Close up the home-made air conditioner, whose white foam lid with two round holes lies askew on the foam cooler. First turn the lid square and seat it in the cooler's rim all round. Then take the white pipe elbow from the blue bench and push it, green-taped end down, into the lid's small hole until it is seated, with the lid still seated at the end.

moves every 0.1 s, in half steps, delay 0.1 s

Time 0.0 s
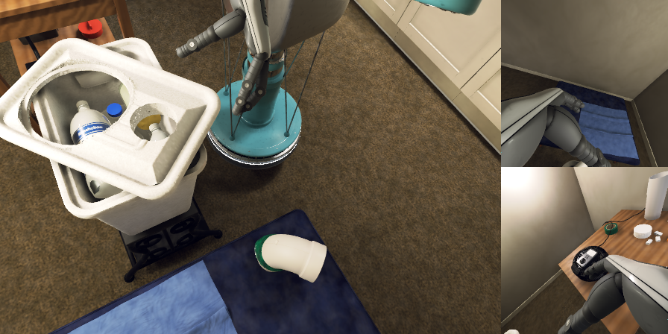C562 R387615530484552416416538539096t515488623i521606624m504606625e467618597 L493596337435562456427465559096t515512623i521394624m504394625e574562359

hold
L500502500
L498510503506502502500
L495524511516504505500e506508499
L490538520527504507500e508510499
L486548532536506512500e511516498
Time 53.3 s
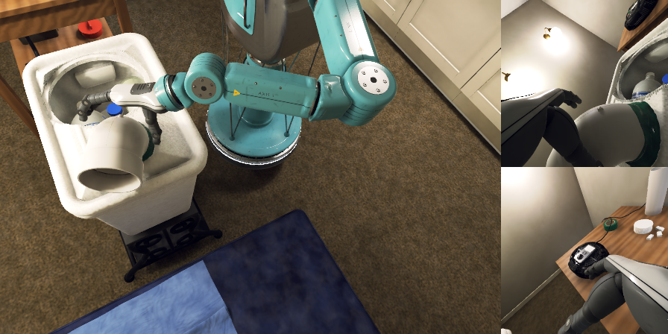C562 R387625530484552416416538539096t515488623i521606624m504606625e461642587 L449640346462589474592535483096t515524616i521382617m504382618e561611348

L525418516t500504497i500496497m500496497
L522428514t501503498
L517440510t501505497i500496497m500496497
L514454508
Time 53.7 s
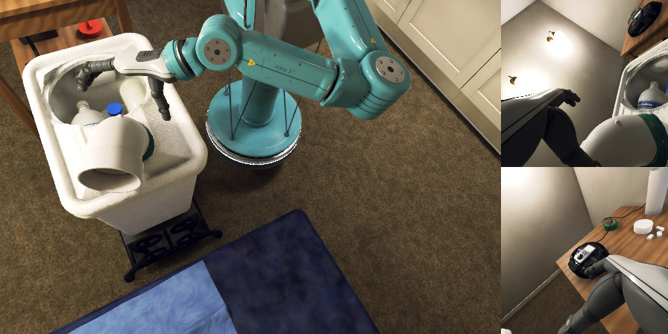C562 R387625530484552416416538539096t515488623i521606624m504606625e461642587 L454625349462589475592534483096t515529613i522378614m504377615e564607349

L508468506
L503486502
hold
hold
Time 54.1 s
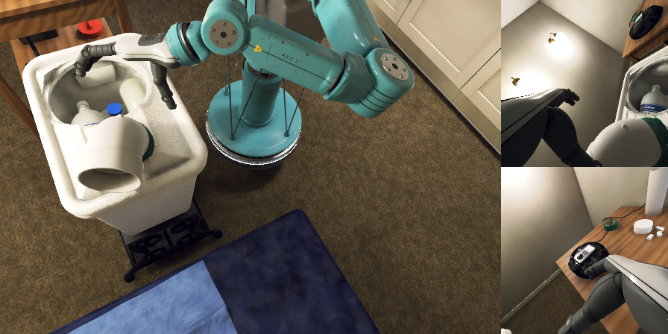C562 R387625530484552416416538539096t515488623i521606624m504606625e461642587 L455621349462589475592534483096t515531612i522376612m504376613e564606349

hold
hold
hold
hold
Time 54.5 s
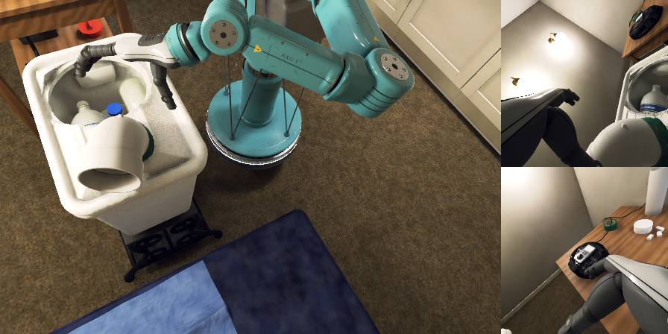C562 R387625530484552416416538539096t515488623i521606624m504606625e461642587 L455621349462589475592534483096t515531612i522376612m504376613e564606349

hold
hold
hold
hold
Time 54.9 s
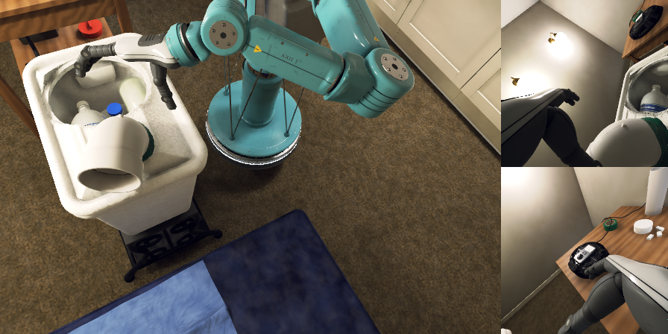C562 R387625530484552416416538539096t515488623i521606624m504606625e461642587 L455621349462589475592534483096t515531612i522376612m504376613e564606349

done
